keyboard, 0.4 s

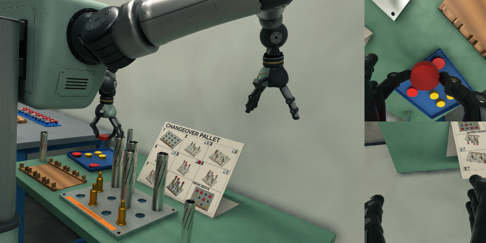R 300 98 941, 23 94 26, -75 0 66, 126, tips 0 -75 145, 23 74 147, 0 74 147, -23 74 147. L -314 340 1312, 0 100 1, -100 0 2, 39, tips 0 29 144, 23 -78 145, 0 -28 146, -23 -83 143. Base. Camera 524, 2 18 98, 99 -12 0

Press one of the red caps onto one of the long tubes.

R> d1 L> d47 r63 s51 x14 ring 0 3 1
